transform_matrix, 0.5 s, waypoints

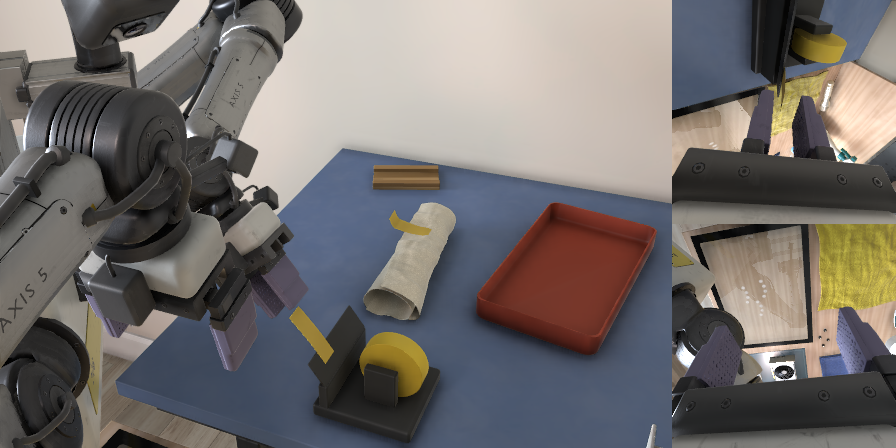R 203 -284 302, 12 17 -98, 80 -60 0, 94. L 314 -58 141, 49 -39 -78, 61 -48 63, 22. Base. Camera 226 -755 669, 18 83 -53, 97 -23 -3
right matrix: 0.587 0.800 0.120 0.203 0.783 -0.600 0.165 -0.284 0.204 -0.003 -0.979 0.302; gripper: 0.094
left matrix: 0.621 0.609 0.493 0.314 0.784 -0.482 -0.392 -0.058 -0.002 0.630 -0.777 0.141; gripper: 0.022
base: 0.000 0.000 0.000

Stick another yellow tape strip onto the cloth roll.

right matrix: 0.587 0.800 0.120 0.203 0.783 -0.599 0.165 -0.284 0.204 -0.003 -0.979 0.302
left matrix: 0.622 0.609 0.492 0.325 0.783 -0.482 -0.393 -0.065 -0.002 0.630 -0.777 0.125
